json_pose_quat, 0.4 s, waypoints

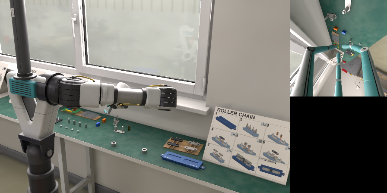R 566 3 187, 44 67 -60, -88 44 -15, 27, tips 0 -20 200, 17 10 200, -17 10 200. Base. Camera -847 -948 893, 84 41 -35, 44 -90 1
{"arm": {"position": [0.566, 0.003, 0.187], "rotation": [0.411, -0.500, 0.742, 0.173], "gripper": 0.027, "thumb": [0.000, -0.020, 0.200], "index": [0.017, 0.010, 0.200], "middle": [-0.017, 0.010, 0.200]}, "base": [0.000, 0.000, 0.000]}

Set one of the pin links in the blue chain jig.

{"arm": {"position": [0.548, -0.025, 0.140], "rotation": [0.345, -0.467, 0.797, 0.167], "index": [0.017, 0.009, 0.200], "middle": [-0.017, 0.009, 0.200]}}
